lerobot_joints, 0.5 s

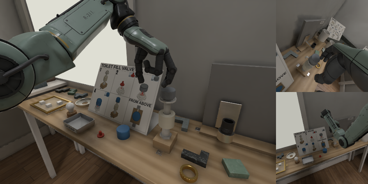R joints -17 24 95 -40 -111 69, 636 47 277, 0 0 -100, 35 -94 0, 62, tips 20 16 148, 31 96 150, 8 97 150, -13 49 80. Torso joints 772. Base. Camera 298 -230 416, 64 67 -38, 71 -70 -4
{"j1.pos": -17.4, "j2.pos": 24.5, "j3.pos": 95.0, "j4.pos": -40.0, "j5.pos": -111.5, "j6.pos": 69.4, "grip.pos": 54, "thumb_x.pos": 19.5, "thumb_y.pos": 15.6, "thumb_z.pos": 148.4, "index_x.pos": 30.6, "index_y.pos": 96.1, "index_z.pos": 149.5, "middle_x.pos": 8.4, "middle_y.pos": 97.0, "middle_z.pos": 149.7, "ring_x.pos": -13.4, "ring_y.pos": 48.6, "ring_z.pos": 80.1, "t1.pos": 772.3, "forward.pos": 0.0, "left.pos": 0.0, "turn_left.pos": 0.0}

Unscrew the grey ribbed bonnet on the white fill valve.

{"j1.pos": -13.3, "j2.pos": 31.4, "j3.pos": 79.0, "j4.pos": -39.2, "j5.pos": -109.6, "j6.pos": 81.9, "grip.pos": 54, "thumb_x.pos": 19.5, "thumb_y.pos": 15.6, "thumb_z.pos": 147.8, "index_x.pos": 31.4, "index_y.pos": 96.5, "index_z.pos": 149.8, "middle_x.pos": 8.4, "middle_y.pos": 97.2, "middle_z.pos": 149.8, "ring_x.pos": -13.4, "ring_y.pos": 48.7, "ring_z.pos": 80.2, "t1.pos": 772.3, "forward.pos": -0.2, "left.pos": 0.0, "turn_left.pos": 0.0}
